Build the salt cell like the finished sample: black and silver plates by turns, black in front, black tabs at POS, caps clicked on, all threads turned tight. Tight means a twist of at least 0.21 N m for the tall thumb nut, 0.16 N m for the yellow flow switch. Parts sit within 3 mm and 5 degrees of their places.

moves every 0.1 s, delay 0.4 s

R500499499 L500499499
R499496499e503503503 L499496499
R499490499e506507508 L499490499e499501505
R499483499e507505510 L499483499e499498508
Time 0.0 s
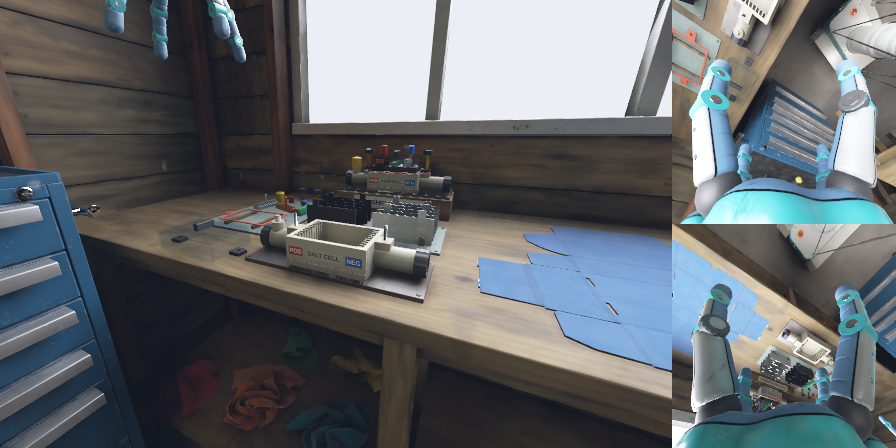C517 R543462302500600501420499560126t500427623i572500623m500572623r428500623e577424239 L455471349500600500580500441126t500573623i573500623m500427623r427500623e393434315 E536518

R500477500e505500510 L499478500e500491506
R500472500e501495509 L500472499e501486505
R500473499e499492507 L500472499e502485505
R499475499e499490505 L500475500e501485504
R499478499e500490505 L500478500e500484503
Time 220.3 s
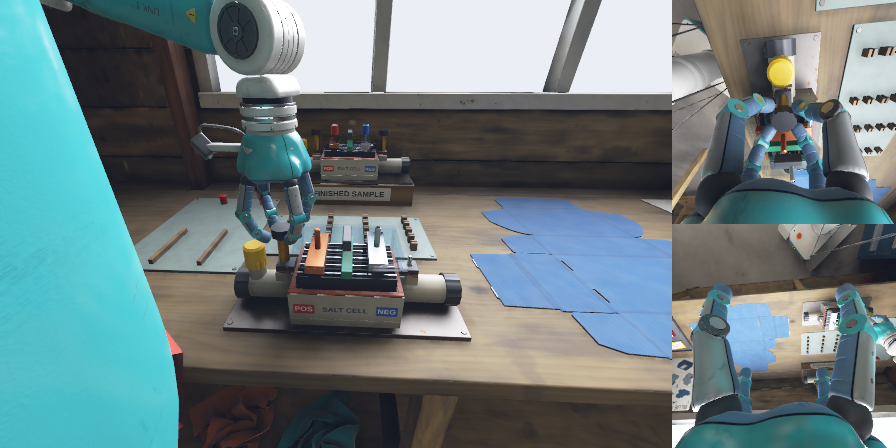C527 R562460288500600501440499580126t500427623i572500623m500572623r428500623e581439225 L481543333500600501433500574029t500520623i522500623m500478623r479500623e415467350 E553528

L499499499500554500500t500489495i488500494m500512494r513500493
L499499499500558501500t500487494i484500493m500516492r517500491
L499498499500559501500e503497501
L499498499500560500500i486500494
L499498500500560500500
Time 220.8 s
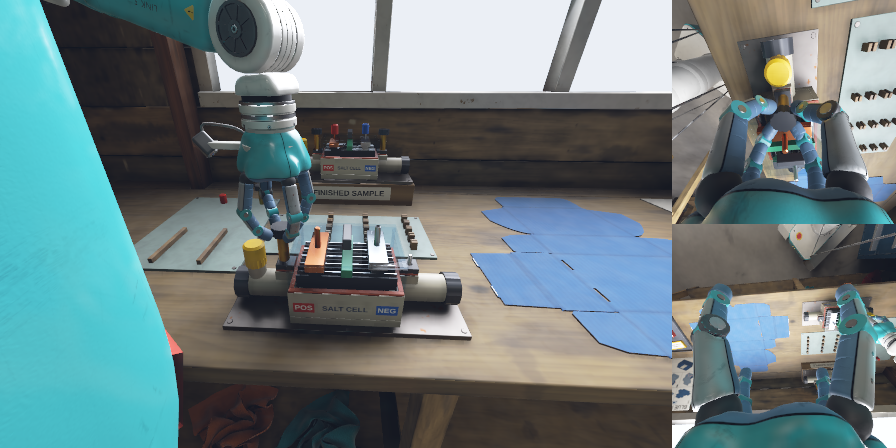C527 R562460288500600501440499580126t500427623i572500623m500572623r428500623e581439225 L482543333501600501462500593023t500518623i519500622m500481623r482500623e414466350 E553528

L499498500500560500500
L499498500500559500500
L499498500501558500500
L499498500501559500500
L499498500500559500500
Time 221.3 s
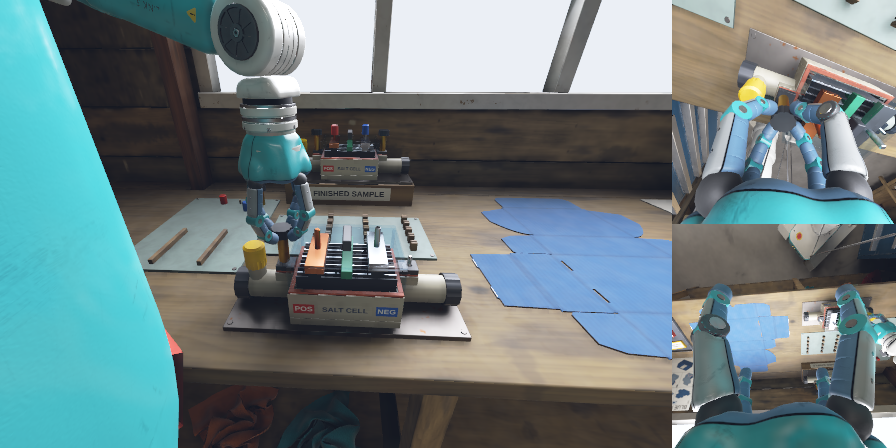C527 R562460288500600501440499580126t500427623i572500623m500572623r428500623e581439225 L482544333500600500558500582023t500518623i519500623m500482623r483500623e415466350 E553528

L500498500500559500500
L500498500500559500500
L500498500500560500500e501494501
L500498500500559500500
L500498500500559500500
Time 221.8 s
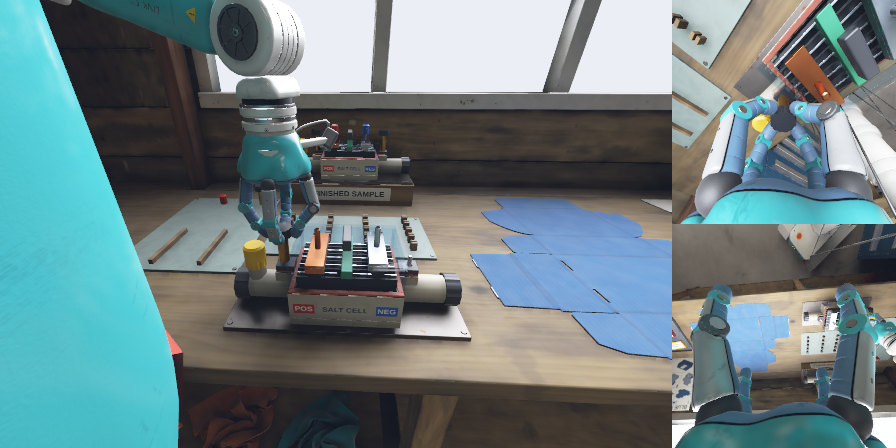C527 R562460288500600501440499580126t500427623i572500623m500572623r428500623e581439225 L481544333500600500599500485023t500518623i519500623m500482623r483500623e415465350 E553528

L500498500500560500500
L500498500500559500500i486501493r516501492
L500498500500559500500
L500498500500560500500i486501493r516501492
L500498500500560500500i486501493m499515492r516501491
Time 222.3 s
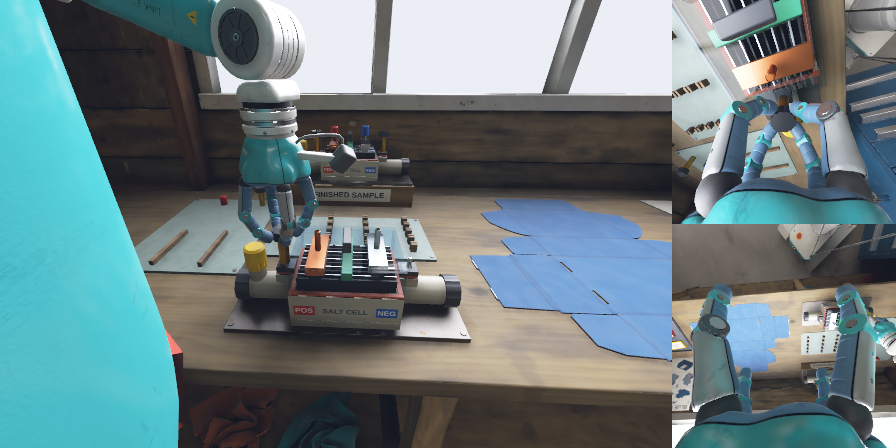C527 R562461288500600501440499580126t500427623i572500623m500572623r428500623e582440225 L481544333500600500520500402023t500518623i519500623m500482623r483500623e416465350 E553528

L500498500500559500500i486501493m499515492r516501491
L500498499500559500500i486502494m499515493r516501492
L500498499500558500500t500491496i489501495m499511495r512501494
L500498499500550500500t500497499i496500499m500504499r504500499
L500498499500538500500t500501500i501500500m500499500r499500500
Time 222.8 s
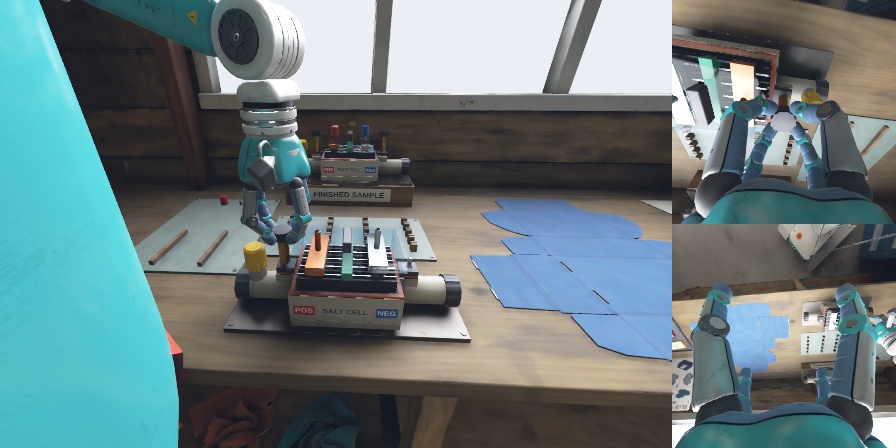C527 R562461288500600501440499580126t500427623i572500623m500572623r428500623e582440225 L481544333500600500428500430022t500518623i519500622m500482623r483500623e416465350 E553528

L500498499500522500500t500502500i502500500m500498500r498500500
Lt500503499i503500499m500497499r497500499
Lt500504500i504500500m500496500r496500500
Lt500505500i505500500m500495500r494500500
Lt500504500
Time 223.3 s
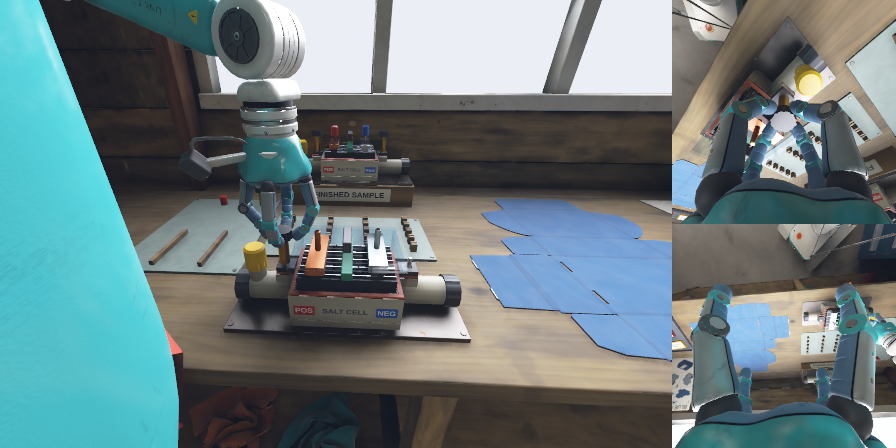C527 R562461288500600501440499580126t500427623i572500623m500572623r428500623e582440225 L481544333500600500401500511026t500520623i520500623m500480623r481500623e416464350 E553528

Lm500497500
L499499500500498500500
L499499500500485500500
L499499499500470499500
L500499499500456499500e501499499
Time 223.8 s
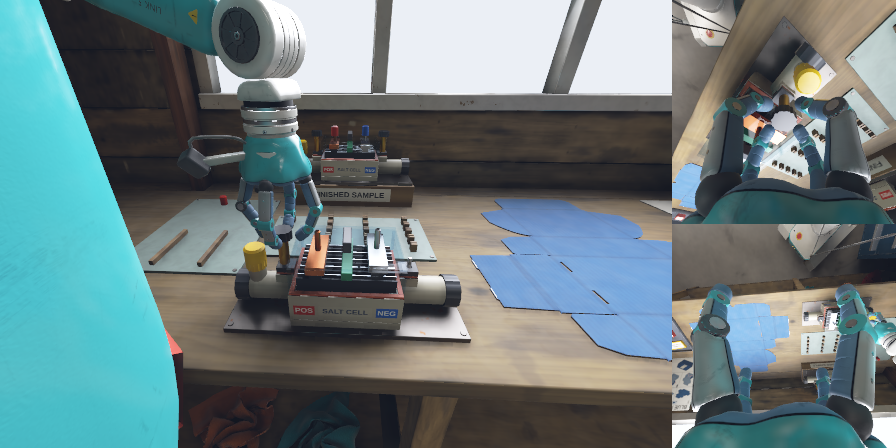C527 R562461288500600501440499580126t500427623i572500623m500572623r428500623e582440225 L482544333500600500401500514037t500526623i525500623m500475623r475500623e416464350 E553528

L500499500500447500500
L500498500500442500500
L499498499500441500500
L499499499500440500500
L499499500500440500500
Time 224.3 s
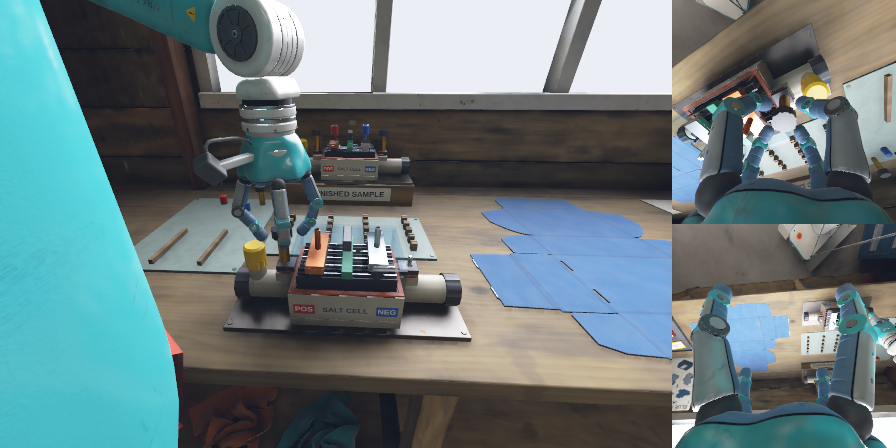C527 R562460288500600501440499580126t500427623i572500623m500572623r428500623e581439225 L482543333501600500407501464038t500526623i526500623m500474623r474500623e416463350 E553528

L499499500500441500500
L500499499500441499500
L500499499500441499500e502499500
L499499499500441500500
L500498500500441500500
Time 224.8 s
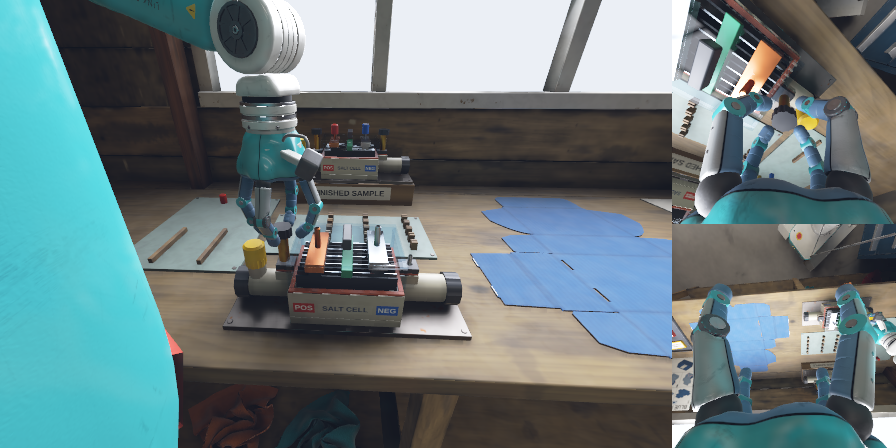C527 R562460288500600501440499580126t500427623i572500623m500572623r428500623e581439225 L481543333500600500502500400038t500526623i526500623m500474623r474500623e415464350 E553528

L499499500500441500500
L499499500500441499500
L499499499500441499500
L500499499500441500500
L500499499500441500500
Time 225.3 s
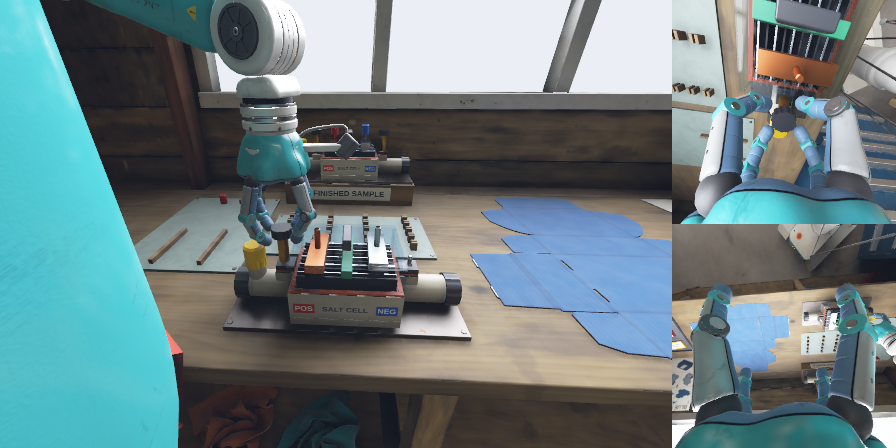C527 R562460288500600501440499580126t500427623i572500623m500572623r428500623e581439225 L481543333500600500591500458038t500526623i526500623m500474623r474500623e416465350 E553528

L500499500500440500500
L500498500500441500500
L499499499500441500500e500497501
L499499499500440499500
L500499500500441499500
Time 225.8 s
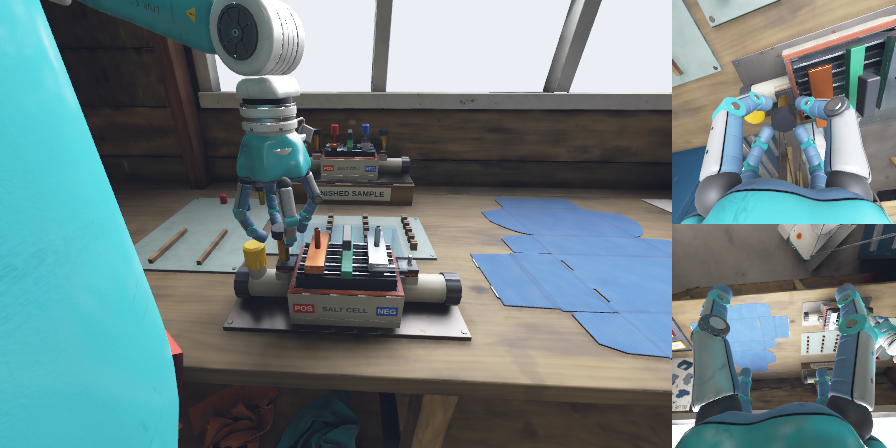C527 R562460288500600501440499580126t500427623i572500623m500572623r428500623e581439225 L482543333501600501578499562038t500526623i526500623m500474623r474500623e415466350 E553528

L500499500500441500500t500496500i497500500m500504500r504500500
L499499500500441500500t500495500i496500500r505500500
L499499499500442500500m500505500r505500500
L499498499500450500500t500495500i496500500m500505500r505500500
L499498499499465500500t500495500i496500500m500505500r505500500
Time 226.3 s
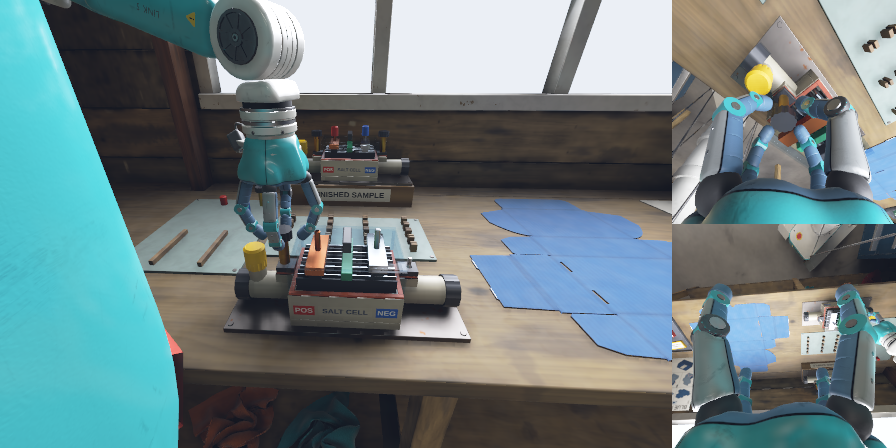C527 R562461288500600501440499580126t500427623i572500623m500572623r428500623e582440225 L482544333501600501490500600038t500526623i526500623m500474623r474500623e415466350 E553528

L500499500500494500500t500495500i496500500m500505500r505500500
L500499500500522500500t500501500i496500501m500501500r500500499
L500499499500543500500t500498499i499500500m500502499r502500499
L500499500500554500500t500493497i494500497m500508496r509500496
L500499500500558500500t500489495i488500494m500514494r515500494
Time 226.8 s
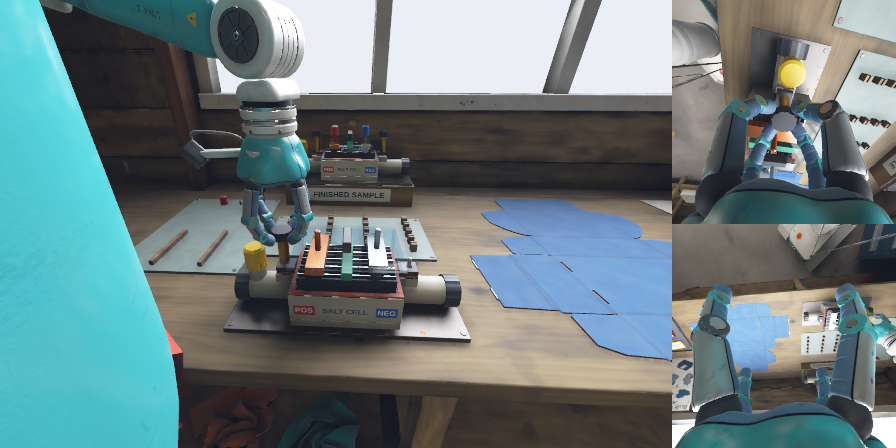C527 R562461288500600501440499580126t500427623i572500623m500572623r428500623e582440225 L481544333501600500419500559025t500519624i520500623m500480623r480500624e415467350 E553528

L500499500500559500500t500490496i489500495m500512495r513500495
L499499499500560500500i489500495e502496500
L499498500500560500500m500512495
L499498500500559500500
L499499500500559500500
